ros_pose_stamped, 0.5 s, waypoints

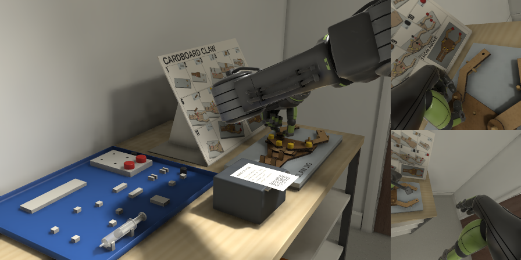R 381 -140 362, 0 0 -100, 100 0 0, 96, tips 15 -12 123, 21 106 124, 4 106 125, -13 107 122, -28 104 102. L 547 120 38, -3 4 -100, -98 -19 2, 8, tips 17 -30 107, 18 -62 108, 6 -44 67, -10 -41 60, -21 -40 54. Base. Camera -465 675 450, 90 -28 -33, -29 -96 0
right_pose: {position: {x: 0.3809, y: -0.1396, z: 0.3620}, orientation: {x: -0.707, y: -0.707, z: 0.001, w: 0.001}}
right_gripper: {position: 0.0960}
right_thumb: {thumb_x: 0.0150, thumb_y: -0.0120, thumb_z: 0.1231}
right_index: {index_x: 0.0211, index_y: 0.1056, index_z: 0.1242}
right_middle: {middle_x: 0.0040, middle_y: 0.1063, middle_z: 0.1253}
right_ring: {ring_x: -0.0125, ring_y: 0.1067, ring_z: 0.1216}
right_little: {little_x: -0.0281, little_y: 0.1044, little_z: 0.1022}
left_pose: {position: {x: 0.5469, y: 0.1203, z: 0.0377}, orientation: {x: -0.771, y: 0.636, z: 0.023, w: 0.004}}
left_gripper: {position: 0.0081}
left_thumb: {thumb_x: 0.0173, thumb_y: -0.0299, thumb_z: 0.1067}
left_index: {index_x: 0.0178, index_y: -0.0621, index_z: 0.1077}
left_middle: {middle_x: 0.0062, middle_y: -0.0439, middle_z: 0.0674}
left_ring: {ring_x: -0.0098, ring_y: -0.0412, ring_z: 0.0601}
left_little: {little_x: -0.0210, little_y: -0.0402, little_z: 0.0545}
base: {forward: 0.0000, left: 0.0000, turn_left: 0.000}

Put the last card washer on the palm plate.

right_pose: {position: {x: 0.3805, y: -0.1394, z: 0.3622}, orientation: {x: -0.707, y: -0.707, z: 0.001, w: 0.000}}
left_pose: {position: {x: 0.5471, y: 0.1209, z: 0.0309}, orientation: {x: -0.771, y: 0.636, z: 0.027, w: 0.002}}
left_gripper: {position: 0.0050}
left_thumb: {thumb_x: 0.0164, thumb_y: -0.0313, thumb_z: 0.1054}
left_index: {index_x: 0.0183, index_y: -0.0584, index_z: 0.1062}
left_middle: {middle_x: 0.0062, middle_y: -0.0445, middle_z: 0.0669}
left_ring: {ring_x: -0.0099, ring_y: -0.0413, ring_z: 0.0601}
left_little: {little_x: -0.0206, little_y: -0.0402, little_z: 0.0546}
